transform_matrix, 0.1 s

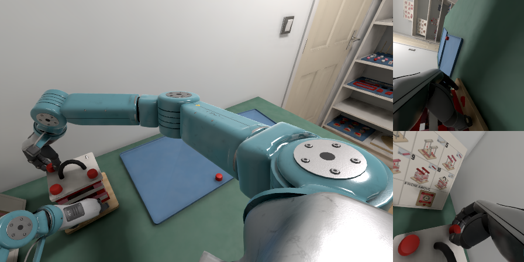R 675 -179 146, -1 0 -100, 95 31 -1, 18, tips 14 31 124, 24 63 125, 6 65 125. L 540 -167 23, 46 -22 -86, 40 92 -2, 46, tips 10 -5 123, 13 -89 125, 6 -43 73. Base. Head -59 37. Camera 118 -74 559, 41 -68 -60, -86 -52 0
right matrix: -0.312 0.950 -0.009 0.675 0.950 0.312 -0.004 -0.179 -0.001 -0.010 -1.000 0.146; gripper: 0.018; thumb: 0.014 0.031 0.124; index: 0.024 0.063 0.125; middle: 0.006 0.065 0.125
left matrix: -0.791 0.400 0.462 0.540 0.335 0.916 -0.219 -0.167 -0.511 -0.019 -0.859 0.023; gripper: 0.046; thumb: 0.010 -0.005 0.123; index: 0.013 -0.089 0.125; middle: 0.006 -0.043 0.073
base: 0.000 0.000 0.000
head: -1.028 0.649

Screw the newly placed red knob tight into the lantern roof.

right matrix: 0.126 0.992 -0.010 0.677 0.992 -0.126 -0.001 -0.179 -0.002 -0.010 -1.000 0.145; gripper: 0.003; thumb: 0.016 0.040 0.121; index: 0.023 0.060 0.124; middle: 0.006 0.060 0.123
left matrix: -0.796 0.399 0.454 0.539 0.343 0.917 -0.206 -0.164 -0.498 -0.008 -0.867 0.013; gripper: 0.045; thumb: 0.016 -0.005 0.124; index: 0.015 -0.087 0.126; middle: 0.006 -0.043 0.072
head: -1.025 0.649
